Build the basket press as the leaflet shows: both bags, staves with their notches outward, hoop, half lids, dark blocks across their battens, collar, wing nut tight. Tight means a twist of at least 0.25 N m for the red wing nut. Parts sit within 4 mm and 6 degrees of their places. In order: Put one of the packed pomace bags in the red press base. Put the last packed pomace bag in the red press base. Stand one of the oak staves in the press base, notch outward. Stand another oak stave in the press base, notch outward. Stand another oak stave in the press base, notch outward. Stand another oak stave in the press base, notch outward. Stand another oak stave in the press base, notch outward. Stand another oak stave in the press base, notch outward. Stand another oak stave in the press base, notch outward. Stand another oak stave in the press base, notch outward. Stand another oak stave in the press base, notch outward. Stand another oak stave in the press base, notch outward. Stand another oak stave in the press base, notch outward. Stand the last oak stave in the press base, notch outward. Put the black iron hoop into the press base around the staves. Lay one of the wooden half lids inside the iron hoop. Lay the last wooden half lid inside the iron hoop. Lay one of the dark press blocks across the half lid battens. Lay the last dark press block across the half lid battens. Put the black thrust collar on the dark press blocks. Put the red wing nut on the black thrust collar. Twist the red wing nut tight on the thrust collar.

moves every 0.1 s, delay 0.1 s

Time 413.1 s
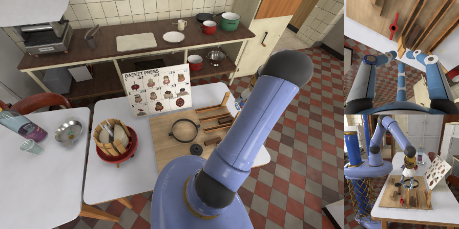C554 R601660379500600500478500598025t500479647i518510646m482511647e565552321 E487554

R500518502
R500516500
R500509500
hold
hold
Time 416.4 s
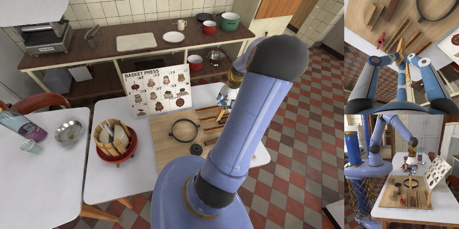C554 R567649376501600500458501591004t500486647i505505645m493505645e550540313 E487554

R441495490499490500500i490487491m510489492
R442496489499489500500
R442496487499489500500
R442495487499489500500t500517491m509488492
R442495486499489501500
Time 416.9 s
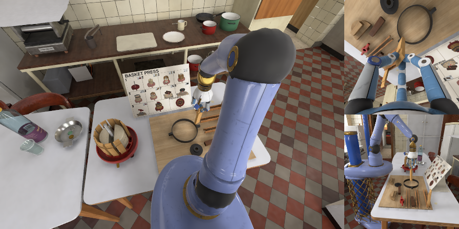C554 R535647370503600500440502580004t500486647i505505645m493505644e537535307 E487554

R442496484499489501500
R442496483499490500500
R443496482499490500500
R443496480499489501500i491487492m508489493
R444496479499489501500
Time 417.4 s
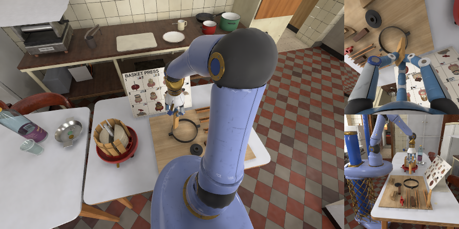C554 R502645360504600499425504566004t500486647i505505645m493505644e528533303 E487554

R444496479499490500500
R445496478499490500500
R445496476499489501500
R445496475499489501500
R446496475499490500500
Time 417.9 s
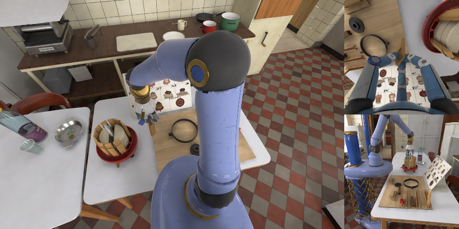C554 R471642347505600499413505549004t500486647i505505645m493505645e519534303 E487554

R448496475499490500500e481508510
R451498476499491501500t500518490i492487492m507488493
R458502481499493501500
R468510490499495501500
R478516498
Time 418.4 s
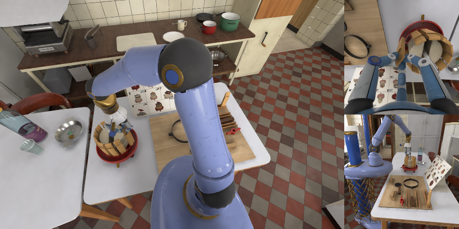C554 R445642335506600498406506534004t500486647i505505645m493505645e507539308 E487554

R490515501
R497511500i493486493m506488494
R501507499
R501504500
hold
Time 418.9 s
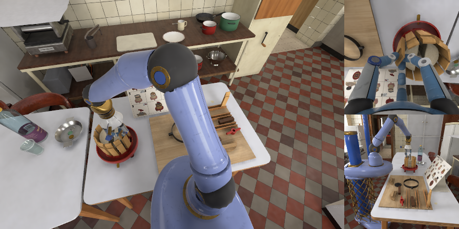C554 R441649335505600498406506534004t500486647i505505645m493505645e501543312 E487554

hold
hold
R499501501
R498503501
R498504501501499499500
R498504502
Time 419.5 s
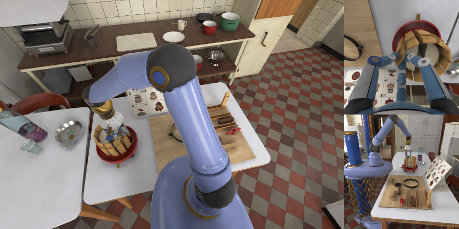C554 R440650336505600498406505533004t500486647i505505645m493505645e501544312 E487554

R498504501500499500500i494487493m505488494
R499505500
R500505500
R500504500
R500504500
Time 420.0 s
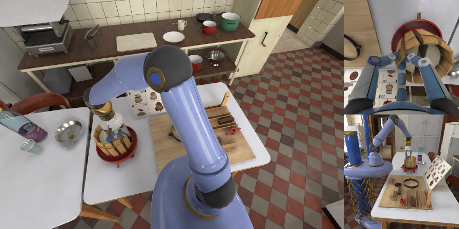C554 R440653336506600499405506532004t500486647i505505645m493505645e499545314 E487554

R500505500
R500506500
R500505500
R501505500
R501505500t500519489m504488495
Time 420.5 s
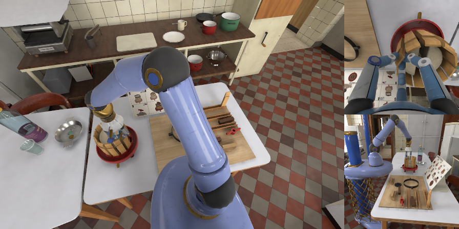C554 R440656336506600499405506532004t500486647i505505645m493505645e498546314 E487554

R500504500
R500504500
R500504500
hold
hold
R500500500
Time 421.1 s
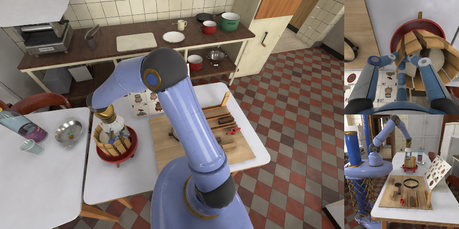C554 R439658336506600499405506532004t500486647i505505645m493505645e497547315 E487554

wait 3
Rt500516491i494490495m505491496
Rt500507497i498495498m502496498
Rt500499500i501500500m499500500
Rt500499500
Rt500499500i502501500m498501500
Rt500499500i502501500m498501500
Rt500496499i505502500m495502500
Rt500496499i509504501m494503501
Rt500498499i508503501
Rt500501500m496502501
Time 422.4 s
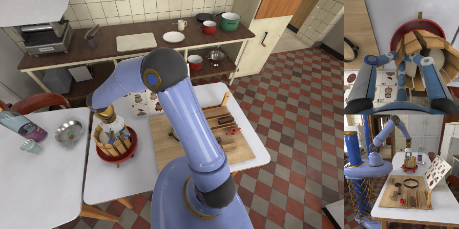C554 R439658336506600499405506532016t500480647i511508646m488507645e497547315 E487554

hold
hold
R500486500m499500501
R502472501
R509467504501501500500
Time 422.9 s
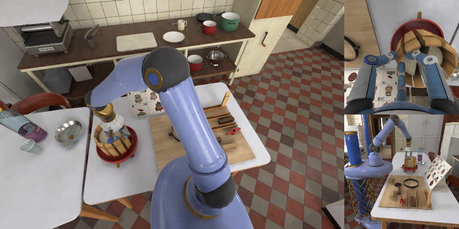C554 R440654336505600499405506532022t500481647i516510646m484509646e498546314 E487554

R518469509501503500500t500498500i502501500m498501500
R532479518500506500500
R545491525500509500500
R552499528500510500500i501500500
R553503528500510500500
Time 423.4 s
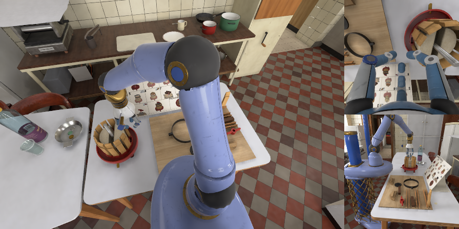C554 R456643345504600499410504542026t500479647i518511646m482510647e510538308 E487554

R553505528501510500500
R552506529501510500500
R553505529500510499500
R553505528500510499500
R553506528501510500500
